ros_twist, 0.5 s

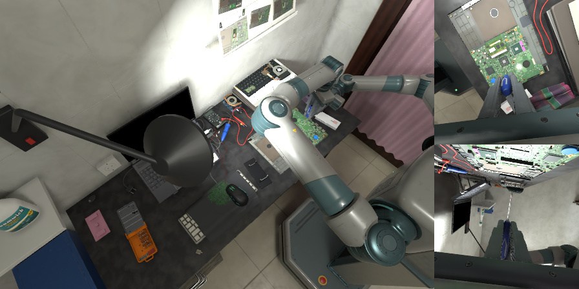R 517 -138 154, 1 100 -6, -100 1 0, 14. L 517 -132 188, 0 1 -100, 94 -35 0, 20. Base. Camera 252 577 1131, 39 -27 -88, -65 -76 -5

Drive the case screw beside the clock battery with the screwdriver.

right_twist: {linear: {x: -0.001, y: 0.000, z: 0.000}, angular: {x: 0.00, y: 0.00, z: 0.00}}
right_gripper: {position: 0.040}
left_twist: {linear: {x: -0.001, y: 0.001, z: 0.000}, angular: {x: 0.00, y: 0.00, z: 0.00}}
left_gripper: {position: 0.000}
cmd_vel: {linear: {x: 0.000, y: 0.000}, angular: {z: 0.000}}
